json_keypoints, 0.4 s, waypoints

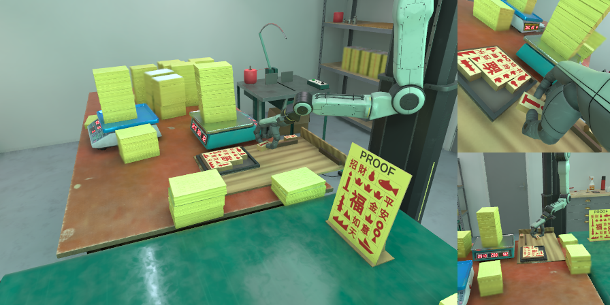R 327 -345 858, 16 -10 -98, 9 -99 12, 13, tips 22 34 129, 23 77 131, 8 54 76, -13 52 68. Base. Camera 1111 614 1439, -48 -76 -44, -83 55 -4
{"arm": {"points": [307.5, -333.0, 975.5, 325.2, -329.2, 855.8, 328.1, -361.4, 859.6], "thumb": [22.1, 34.0, 128.6], "index": [23.3, 77.3, 130.7], "middle": [8.3, 54.0, 76.1], "ring": [-13.4, 51.8, 67.8]}, "base": [0.0, 0.0, 0.000]}

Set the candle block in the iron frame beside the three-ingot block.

{"arm": {"points": [427.1, -328.8, 979.4, 441.2, -349.6, 861.6, 437.0, -368.6, 866.1], "thumb": [22.7, 43.2, 125.1], "index": [24.7, 67.2, 126.6], "middle": [8.3, 53.2, 76.7], "ring": [-13.4, 51.9, 67.8]}}
